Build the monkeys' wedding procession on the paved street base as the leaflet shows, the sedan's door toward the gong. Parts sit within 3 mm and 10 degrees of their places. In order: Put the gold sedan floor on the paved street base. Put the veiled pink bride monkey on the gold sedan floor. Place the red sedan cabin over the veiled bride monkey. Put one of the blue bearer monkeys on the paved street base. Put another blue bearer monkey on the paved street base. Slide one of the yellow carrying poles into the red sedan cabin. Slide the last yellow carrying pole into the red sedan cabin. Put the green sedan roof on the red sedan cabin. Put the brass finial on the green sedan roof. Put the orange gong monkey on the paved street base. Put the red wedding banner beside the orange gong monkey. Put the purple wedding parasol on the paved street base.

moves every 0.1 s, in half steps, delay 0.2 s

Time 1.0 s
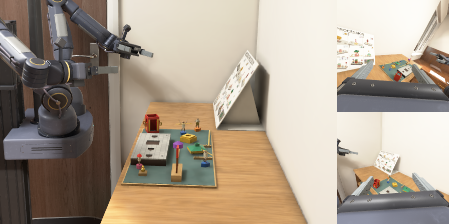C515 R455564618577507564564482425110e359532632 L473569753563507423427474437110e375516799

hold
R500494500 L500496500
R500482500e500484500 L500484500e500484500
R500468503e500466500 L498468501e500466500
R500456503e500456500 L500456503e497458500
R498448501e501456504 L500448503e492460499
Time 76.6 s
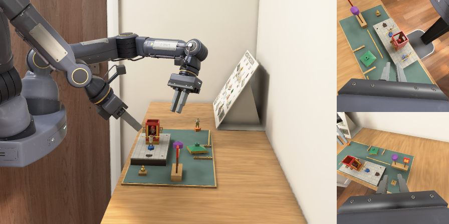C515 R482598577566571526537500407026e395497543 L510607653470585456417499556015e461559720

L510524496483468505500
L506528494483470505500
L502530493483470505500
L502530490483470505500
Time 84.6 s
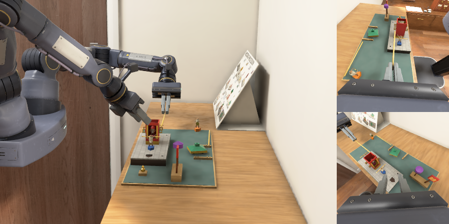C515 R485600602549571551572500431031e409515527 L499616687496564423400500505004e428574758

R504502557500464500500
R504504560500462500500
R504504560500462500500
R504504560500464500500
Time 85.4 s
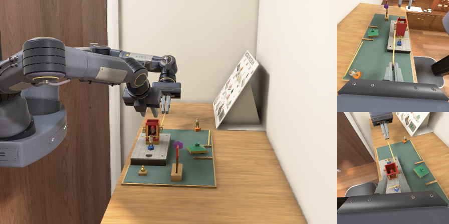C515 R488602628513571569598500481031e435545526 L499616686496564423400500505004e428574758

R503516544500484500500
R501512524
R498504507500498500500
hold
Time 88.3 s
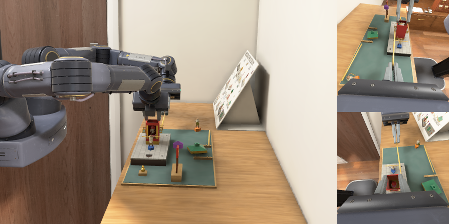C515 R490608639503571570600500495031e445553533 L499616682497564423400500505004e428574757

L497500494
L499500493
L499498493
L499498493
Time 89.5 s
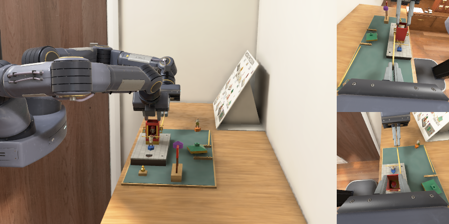C515 R490608639503571570600500495031e445553533 L498616677497564423400500505004e430574756

L497498489
L499498490
L497498491
L497498491
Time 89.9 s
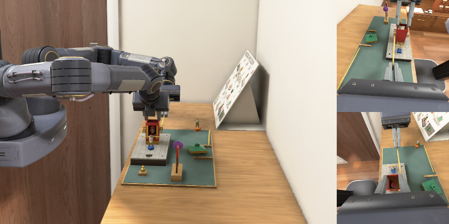C515 R490608639503571570600500495031e445553533 L498616675496564423400500505004e431574756

L499498490
L499498490
L497498489
L497498489
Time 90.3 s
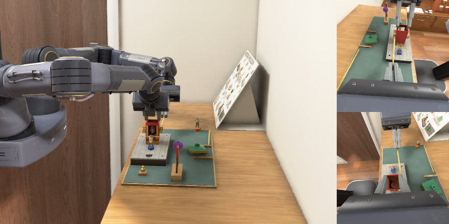C515 R490608639503571570600500495031e445553533 L498616673497564423400500504004e431574755

L497500491
hold
hold
L497498491
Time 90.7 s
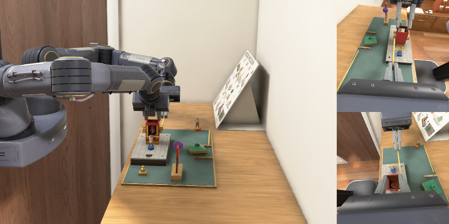C515 R490608639503571570600500495031e445553533 L498616671497564423400500505004e432574755

L497498486
L498498480
L496498476
L496498473
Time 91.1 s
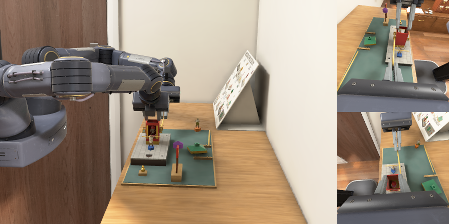C515 R490608639503571570600500495031e445553533 L498616669497564423400500505004e433574754

L498498472
L498498472
L495498472
L496498473
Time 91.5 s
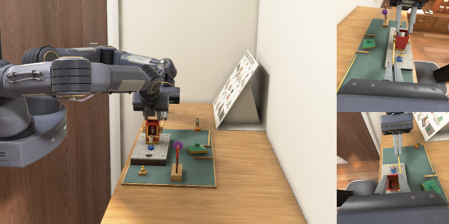C515 R490608639503571570600500495031e445553533 L498616663496564423400500505004e436573752

L498498477
L498498480
L498498483
L497500486
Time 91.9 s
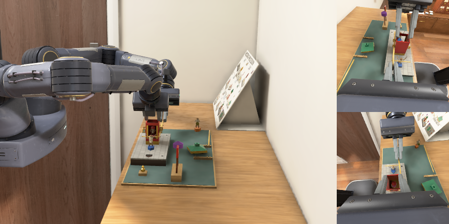C515 R490608639503571570600500495031e445553533 L498616658497564423400500504004e438573751

L497500489
L497498491
L499498496501500499510
L499498499501500499509
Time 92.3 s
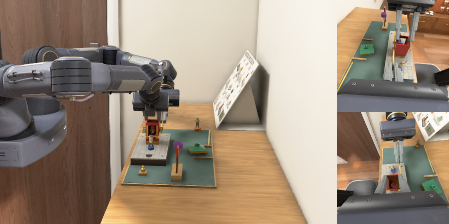C515 R490608639503571570600500495031e445553533 L497616655496564423400500505004e439573750

hold
hold
hold
hold
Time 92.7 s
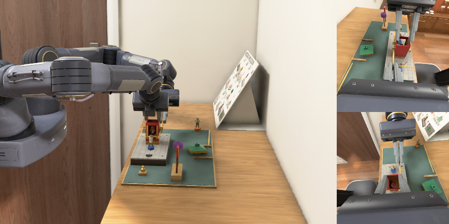C515 R490608639503571570600500495031e445553533 L497616655497564423400500505012e439573750

hold
hold
hold
hold
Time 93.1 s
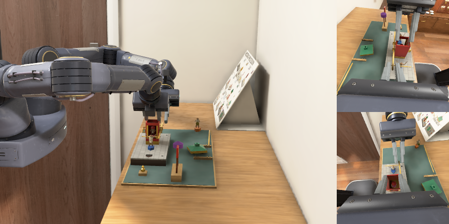C515 R490608639503571570600500495031e445553533 L497616655497564423400500505013e439573750

hold
L504484521500500500507
L513472546500498500500e490480510
R497500500e499496499 L532476566500494500500
L553486576501492501500
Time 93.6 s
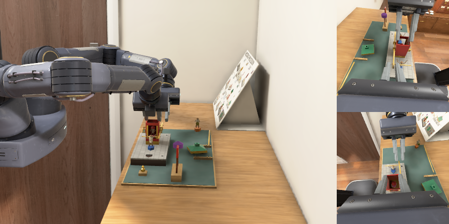C515 R490608639503571570600500495031e445553533 L499613660497564423400500504013e437571751

L568498579501490501500
L573508574503488500500
L576512571501486499500
L580516573501486499500
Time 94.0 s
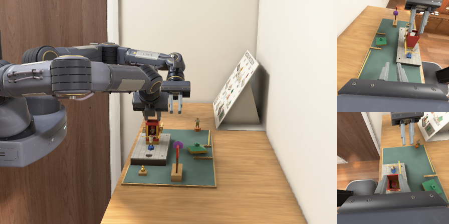C515 R489608638503571570600500495031e445553533 L513613677502565424400500496020e439571750

L582518571503486500500
L579520568503486500500
L569522561503488500500
L558524549503492500500
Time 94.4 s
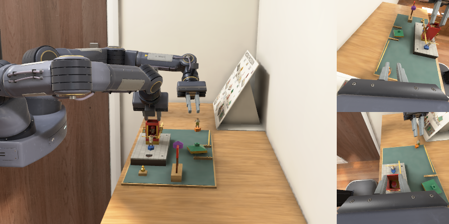C515 R489608638503571570600500495031e445553533 L531617693510566425401500486020e447574742

L539532521501494499500
L519540485501496499500
L506530478
L500512486
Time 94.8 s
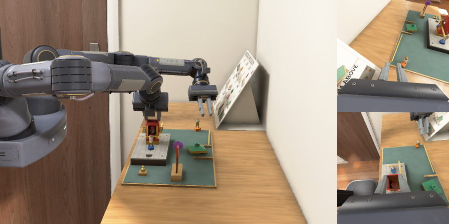C515 R489608638503571570600500495031e445553533 L540624698514566426402500481020e455578731

hold
L497498500500498500500
hold
hold
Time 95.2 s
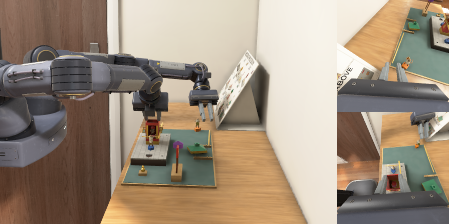C515 R489608638503571570600500495031e445553533 L541626696514566426402500481020e455579731

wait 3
L497496497
hold
hold
L497508486
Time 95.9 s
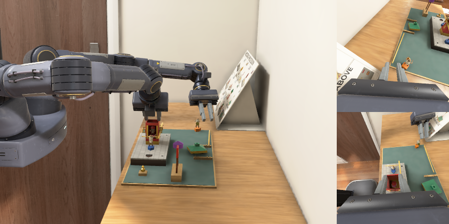C515 R489608638503571570600500495031e445553533 L541626696514566426402500481020e455578731

L496516473
L498520472
L501520475501500499500
L501516477
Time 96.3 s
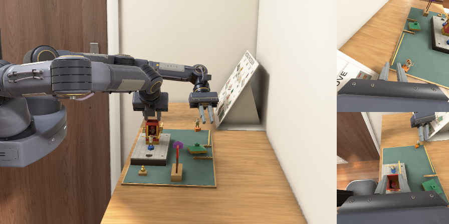C515 R489608638503571570600500495031e445553533 L541629692514566426402500481020e454580731

L500514480
L500512486
L500508489
hold
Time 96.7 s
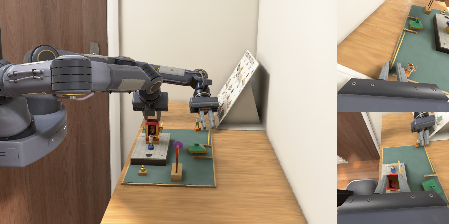C515 R489608638503571570600500495031e445553533 L542632688515567427402500481020e455582730

L497500497
L497498500500500500495
hold
hold
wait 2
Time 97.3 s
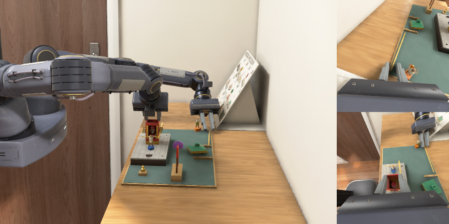C515 R489608639503571570600500495031e445553533 L542633687514567427402500481020e455582729

L499498499500500500495
hold
L497498500500500500497
L497498500
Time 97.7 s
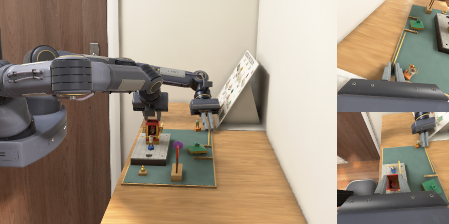C515 R489608639503571570600500495031e445553533 L542633687514566427402500481010e455582729

L497500500500500500497
hold
hold
L497500500500500500505
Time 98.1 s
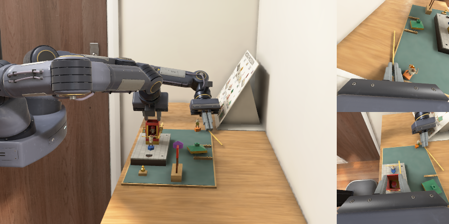C515 R489608638503571570600500495031e445553533 L542633687514566427402500481004e455582729

hold
hold
hold
hold
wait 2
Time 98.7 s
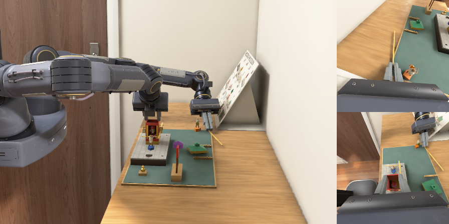C515 R489608638503571570600500495031e445553533 L542633687514566426402500481004e455583729

L497480500
L497456500
L496430498501502499500
L496414498500504500500
L490404498500508500500
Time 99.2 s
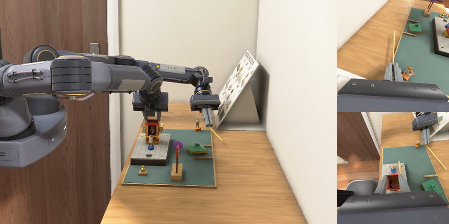C515 R489608639503571570600500495031e445553533 L542625687514567427402500481004e455578731

L477408499500508500500
L445434503500508500500
L414462508500510500500
L401482509497510500500
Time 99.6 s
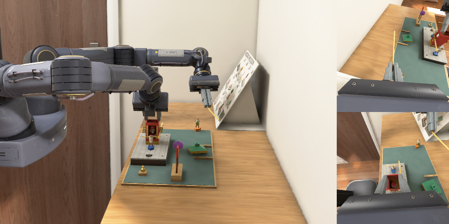C515 R489608638503571570600500495031e445553533 L536607687510567427401500487004e451568737

L397490508499512501500e426488568
L395496509499512501500e431484558
R499500499 L397498508499512501500e430488551
L398500509500510500500e428496547
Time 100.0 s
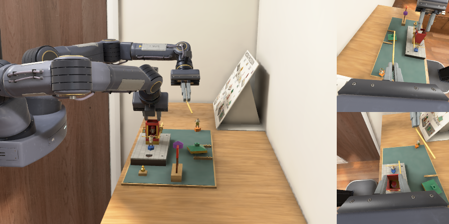C515 R489608639503571570600500495031e444553533 L514604690504567426400500495004e435565753

L398502509500510500500
L402506508499508501500
L411514505499508501500
L444532490500508500500
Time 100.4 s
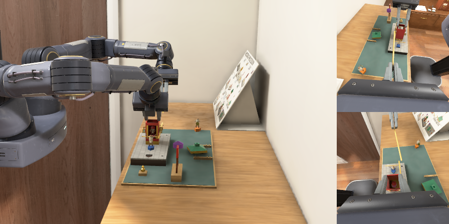C515 R489608639503571570600500495031e445553533 L492605692499567426400500501004e419564762

L478546477
L495546472
L498532477
L499516487
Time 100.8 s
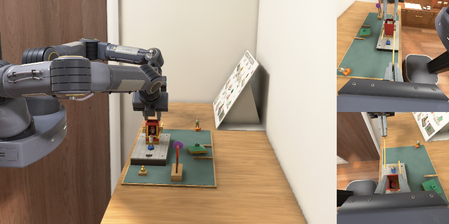C515 R490608639503571570600500495031e445553533 L485613688496567425400500505004e416568764

hold
L499500499
hold
hold
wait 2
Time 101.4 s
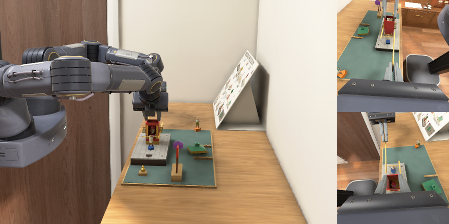C515 R489608639503571570600500495031e445553533 L485616687497567426400500505004e416569763

L497498497500502500500
L497500491
L499502487497504500500
L499500487
L497498489
L497498489
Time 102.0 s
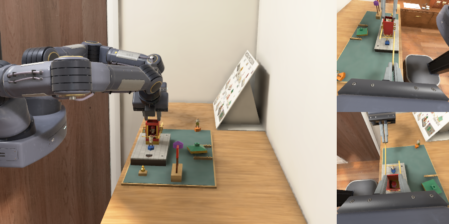C515 R490608639503571570600500495031e445553533 L485616685495566425400500507004e418571763

L499500490
L499500490
L497498491
L496498493
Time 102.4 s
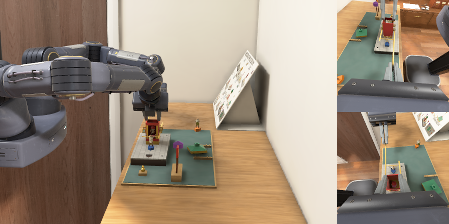C515 R489608639503571570600500495031e445553533 L485616683495566425400500507004e419570762

L497498494
L499498496
L500498494
L499498493
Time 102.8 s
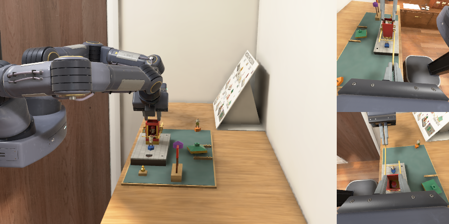C515 R489608638503571570600500495031e445553533 L485616682495566425400500507004e419570762

L497498494
L497498494
L497500491
L497500489
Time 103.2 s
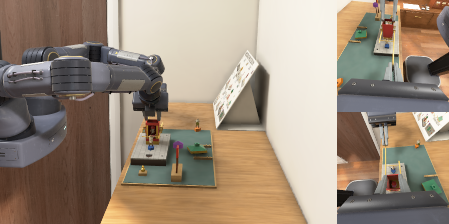C515 R489608639503571570600500495031e445553533 L485616680495566425400500507004e419570762

L497498489
L497498489
L499498490
L497498489
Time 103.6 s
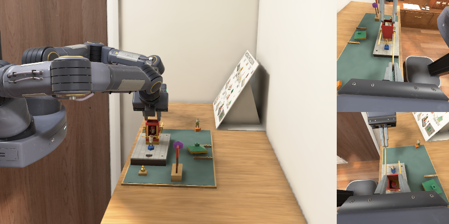C515 R490608638503571570600500495031e445553533 L485616678495566425400500507004e420570762

L497498489
L497498489
L497498489
L497498489
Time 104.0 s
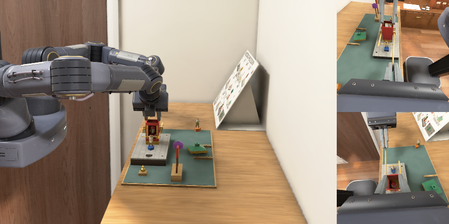C515 R490608638503571570600500495031e445553533 L485616676495566425400500507004e421570761

L497498489
L499498490
L499498490
L497500491
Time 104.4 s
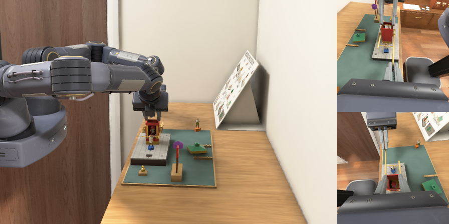C515 R490608638503571570600500495031e445553533 L485616674495566425400500507004e422570761

L497500491
L499498490
L499498490
L497498494
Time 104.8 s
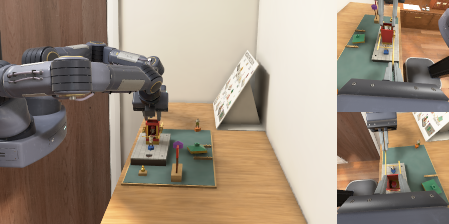C515 R490608638503571570600500495031e445553533 L485616672495566425400500507004e423570760

L497498497
hold
hold
L497500491
L497500486
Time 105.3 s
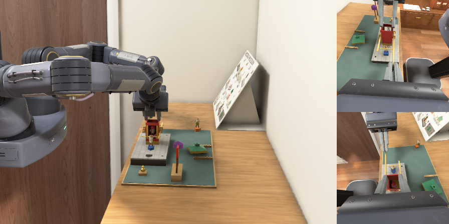C515 R490608638503571570600500495031e445553533 L484616671495566425400500507004e424570760

L498498480
L496498476
L496498473
L498498472
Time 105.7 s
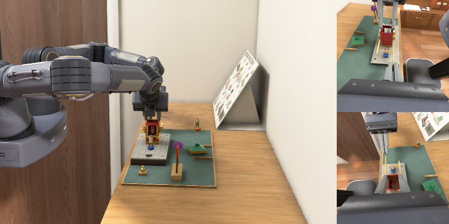C515 R490608638503571570600500495031e445553533 L484616667495566425400500507004e426570759

L496498470
L498498472
L498498474
L498500477
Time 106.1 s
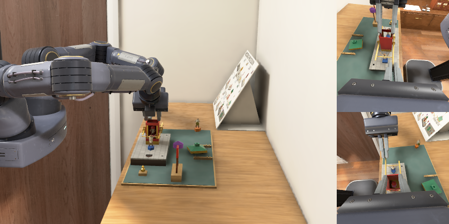C515 R490608638503571570600500495031e445553533 L484616661495566425400500507004e429570757

L498500480
L498498483
L497498486
L497498489
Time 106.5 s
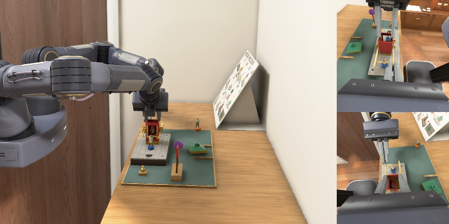C515 R490608638503571570600500495031e445553533 L484616657495566425400500507004e431569755

L497498491
L497498494500500500510
L497498497500500500509
hold
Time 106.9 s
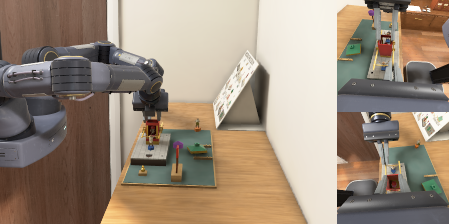C515 R490608638503571570600500495031e445553533 L484616655495566425400500507004e432569755

hold
hold
hold
hold
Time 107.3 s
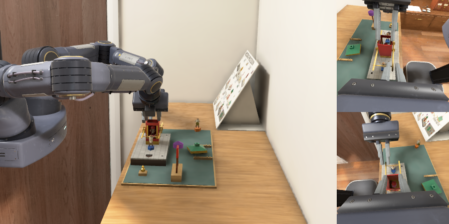C515 R490608638503571570600500495031e445553533 L484616655495566425400500507013e432569755

hold
R498482483500506500500 L501484516500500500540
R495464463500514500500 L508468528500500500540
R491462447501524499500 L532458516501496499540
R490474435501532499500 L560458493501492499540
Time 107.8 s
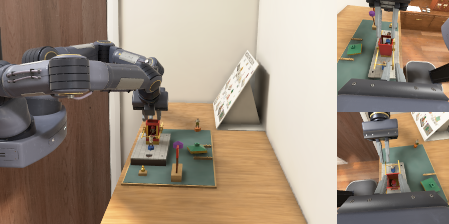C515 R489605635507571570600500490031e441549530 L485613658495566425400500507013e431568756

R492484431500536500500 L576470466500490500540
R491490436500536500500 L576484449500488500533
R491494439500536500500 L575494439503486500500
R491494442500536500500 L572498437503486500500
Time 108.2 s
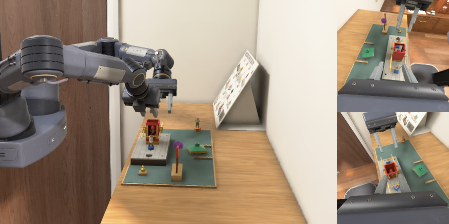C515 R488601621525571566594500465031e427537522 L500607652500566425400500500053e441565748

R491494442500538500500e445424511 L574500435501484499500
R493496443500536500500e449422524 L571502438501484499500
R491496442500536500500e451424533 L572506437501486499500
R491496442500536500500e455428540 L568514441501486499500
